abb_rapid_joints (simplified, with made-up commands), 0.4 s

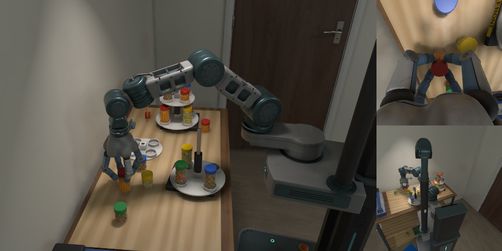R joints -4 -29 45 69 0 66 -102, 633 280 86, 0 0 -100, -71 70 0, 37, tips 0 -27 158, 28 0 158, 0 29 158, -28 0 158. Torso joints 579. Base. Camera 200 1084 806, 22 -83 -51, -96 -26 2
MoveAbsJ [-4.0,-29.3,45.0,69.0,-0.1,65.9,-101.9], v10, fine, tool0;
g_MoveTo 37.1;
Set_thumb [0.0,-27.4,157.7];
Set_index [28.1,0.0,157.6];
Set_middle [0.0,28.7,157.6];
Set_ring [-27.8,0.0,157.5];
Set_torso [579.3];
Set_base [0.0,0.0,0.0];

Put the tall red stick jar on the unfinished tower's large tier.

MoveAbsJ [-4.1,-29.2,44.6,68.9,-0.1,66.4,-101.9], v10, fine, tool0;
g_MoveTo 19.6;
Set_thumb [0.0,-15.9,152.8];
Set_index [14.2,0.0,150.7];
Set_middle [0.0,13.1,150.7];
Set_ring [-11.2,0.0,150.6];
Set_base [0.1,0.0,0.0];
